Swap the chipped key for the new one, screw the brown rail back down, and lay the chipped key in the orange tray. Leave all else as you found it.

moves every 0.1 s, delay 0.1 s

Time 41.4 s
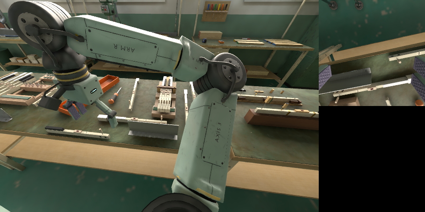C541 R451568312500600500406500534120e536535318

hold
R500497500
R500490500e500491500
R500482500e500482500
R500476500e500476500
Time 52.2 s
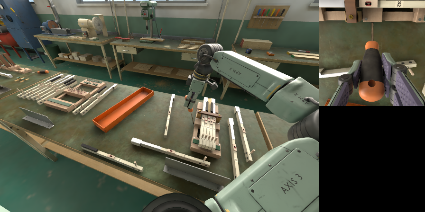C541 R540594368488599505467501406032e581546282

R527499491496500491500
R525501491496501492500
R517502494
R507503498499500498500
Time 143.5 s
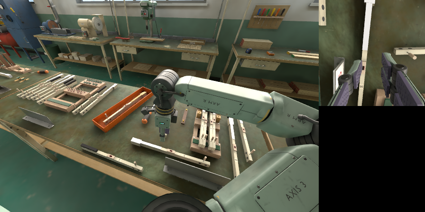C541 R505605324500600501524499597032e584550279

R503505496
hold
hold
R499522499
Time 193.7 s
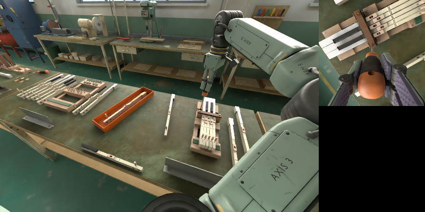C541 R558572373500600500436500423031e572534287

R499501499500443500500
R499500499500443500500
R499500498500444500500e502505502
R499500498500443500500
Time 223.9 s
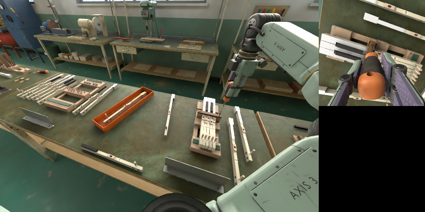C541 R582574364500600500486500401032e578536277

R501501500500562500500e501502500
R501501500500557500500
R500498500500538500500
R500495500500511500500
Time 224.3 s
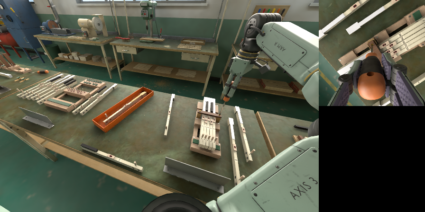C541 R582574364500600500415500447032e578535277

R499495500500480500500
R499497499500457500500
R500499499500445500500
R500500500500444500500
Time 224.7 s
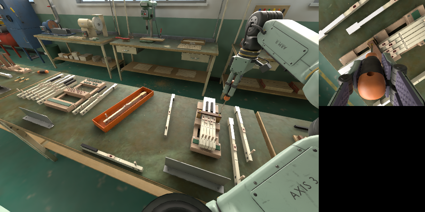C541 R582572364500600500427500432032e578536277

R500500500500444500500
R500500500500445500500
R500500499500444500500
R499500499500443500500
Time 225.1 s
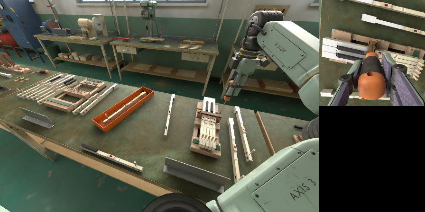C541 R582572364500600500498500400032e580540278

R499500499500444499500
R500499499500444500500
R500500499500444500500
R500500500500443500500
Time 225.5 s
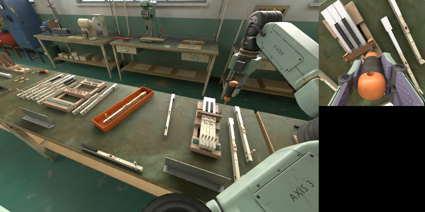C541 R582572363500600500571500430032e581543279

R501500500500444500500
R501499500500443500500
R502500499500443500500e500499499
R501501499500446500500e500496497
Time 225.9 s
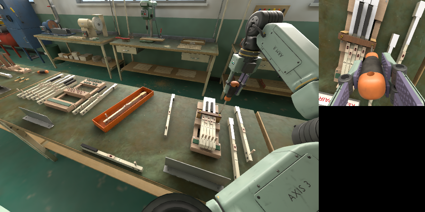C541 R582572363500600500600500504032e582546280

R500503500500465500500
R500505500
R500505500500498500500
hold
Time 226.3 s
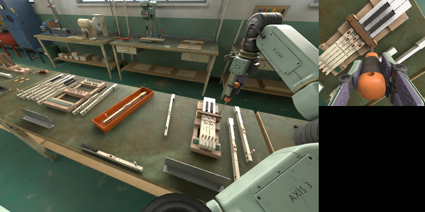C541 R583574363501600500585500552032e582546279

hold
hold
R500501500500521501500
R500501500500542501500
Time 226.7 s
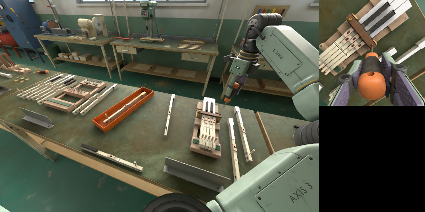C541 R583574363501600500586499550032e582546279

R500501500500551501500
R498501500500552500500
R498501500500552500500
R498501501500553500500
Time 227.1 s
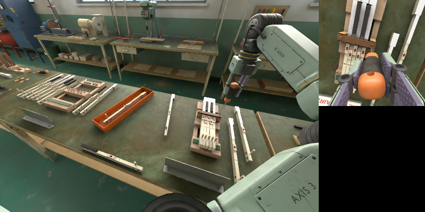C541 R582574363500600500598500480032e582543278

R500501501500552501500
R500501501500552501500
R500501501500552501500
R499501502500553500500
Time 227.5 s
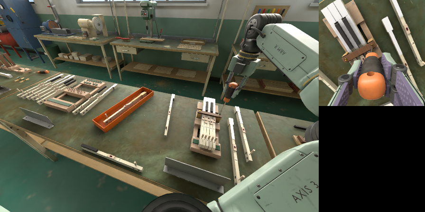C541 R582574363500600500559500419032e580539277

R500501502500553500500
R500501501500549500500
R502501501500532501500e499499500
R500501500500515500500
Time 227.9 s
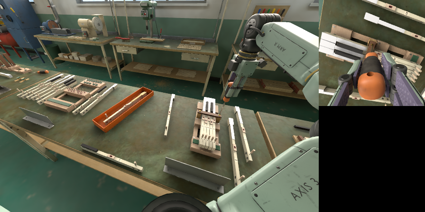C541 R582574364500600500494500400031e578535276

hold
hold
R502501500500516501500
R502501500500530501500e501502502
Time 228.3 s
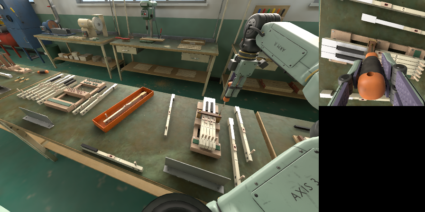C541 R582574364500600500486500401031e578535276

R501501500500537500500e503506503
R500501502499536500500
R500501502499524500500
R500501501500511500500
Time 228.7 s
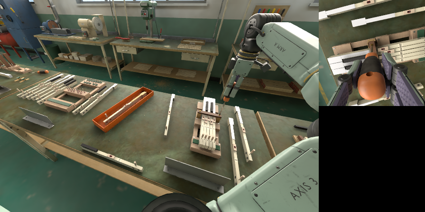C541 R582574364500600500443500418033e579537277

hold
hold
R499492500500495499500
R495485503499487499500
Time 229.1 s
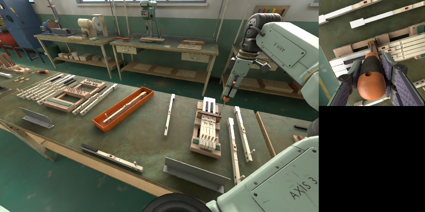C541 R582574364500600500441500419033e578536277

R476486513499479498500
R457496523499474498500
R447501528500471498500
R446502530500471499500
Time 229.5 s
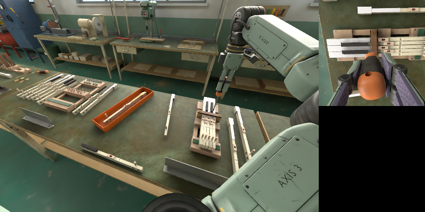C541 R570570370503600499469500405033e574535283

R445503530500471499500
R445504530500471499500
R445503529501471498500
R444502530501471498500
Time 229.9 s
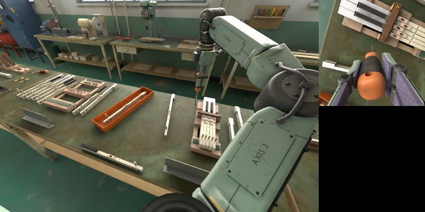C541 R547571383505600500511499401033e566536297

R445502530501472499500
R445503531501472499500
R446504529502472499500
R444503530502471499500
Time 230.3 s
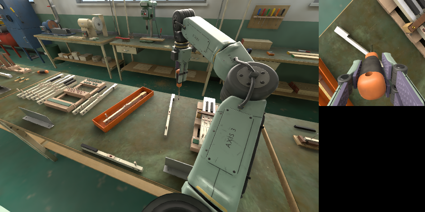C541 R524572396506600503550499414033e552538311

R446503529502471499500
R447504528502471499500
R455511520504474498500
R463518512506477497500
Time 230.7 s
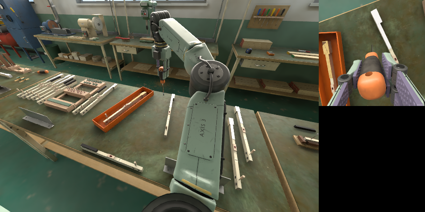C541 R502574408506600507581500442033e533541323

R475525502509482495500
R486530494511488495500
R493536486513490496500e542510488
R495537484512491496500e542520489
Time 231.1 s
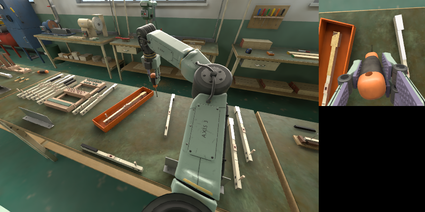C541 R492586408510597523593499463033e535543323

R497522490507494498500e525517494
R498508496
R500500499500500500500
hold
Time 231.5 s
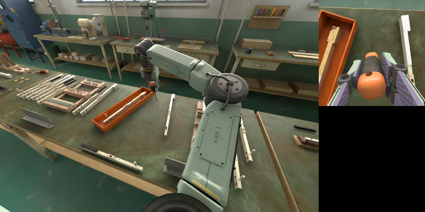C541 R491594404511594532595500470033e546549320

hold
R500503500
R500505500500500500504
R500505500
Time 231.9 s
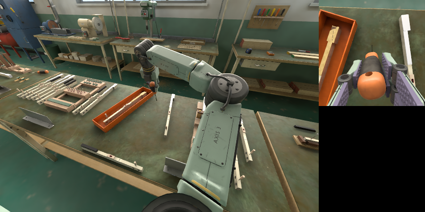C541 R491595404511594533595500469033e547549320

R499503498
R497504489498500501500
R495508481495500502500
R493512475494500502500
